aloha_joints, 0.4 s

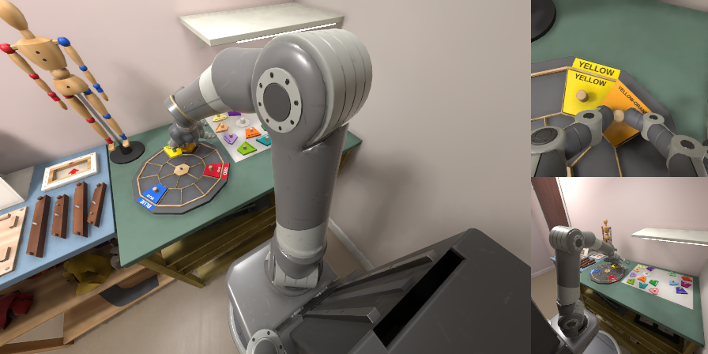R joints 36 9 48 115 -22 27 93, 651 102 69, 58 11 -81, 21 -98 1, 11, tips 0 -19 176, 30 111 167, 0 15 179, -30 111 168. Torso joints 515. Base. Camera 4 118 557, 52 -32 -79, -52 -85 0
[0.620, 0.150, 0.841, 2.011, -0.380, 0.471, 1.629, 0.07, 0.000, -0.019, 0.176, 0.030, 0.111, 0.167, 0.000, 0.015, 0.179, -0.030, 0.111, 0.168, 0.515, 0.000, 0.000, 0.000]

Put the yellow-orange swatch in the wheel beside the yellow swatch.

[0.604, 0.161, 0.826, 2.023, -0.395, 0.448, 1.655, 0.00, 0.000, -0.015, 0.174, 0.030, 0.109, 0.168, 0.000, 0.009, 0.176, -0.030, 0.116, 0.163, 0.515, 0.000, 0.000, 0.000]
